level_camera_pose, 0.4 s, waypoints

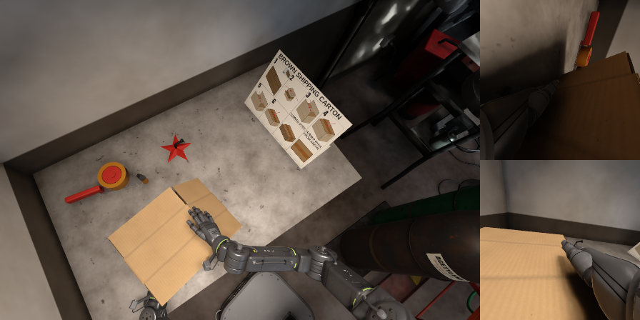R -80 931 59, -57 82 -7, -29 -12 95, 25, tips 46 87 62, 23 120 81, 1 129 85, -16 119 86, -33 103 72. L -194 974 -5, 32 -52 79, 33 -72 -61, 25, tips 47 -87 63, 22 -121 82, 4 -129 86, -17 -121 83, -34 -103 72. Base. Camera 1821, 8 94 34, 100 -8 0
R480733265443582493471488595025t500500500i500500500m500500500r500500500l500500500 L451744249532448579533428439025t500500500i500500500m500500500r500500500l500500500 B500500500

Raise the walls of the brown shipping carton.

R478736262446584495470486594025i499500500m502500500r501503496 L451744248531445578531428437024i501500499r500498498l498498497
